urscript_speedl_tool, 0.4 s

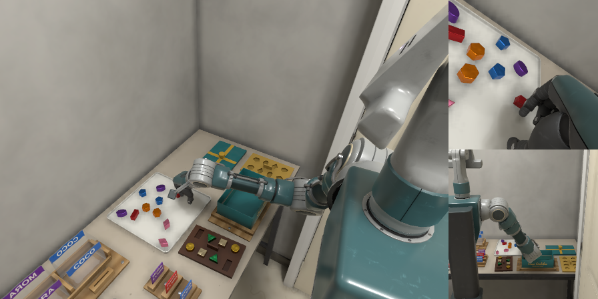R -110 767 677, 7 100 7, -69 0 73, 19, tips 15 23 125, 15 70 126, 6 44 73, -10 40 66, -21 39 60. Base. Camera 1628, 2 63 78, 100 -4 0

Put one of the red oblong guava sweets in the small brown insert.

speedl(in_tool([-0.037, 0.130, 0.031, -0.01, 0.19, -0.09]), a=5)
rq_move(204)
set_thumb([0.000, 0.000, 0.000])
set_index([0.000, 0.000, 0.000])
set_middle([0.000, 0.000, 0.003])
set_ring([0.000, 0.000, 0.000])
set_little([0.000, 0.000, 0.000])
set_base([0.000, 0.000, 0.000])
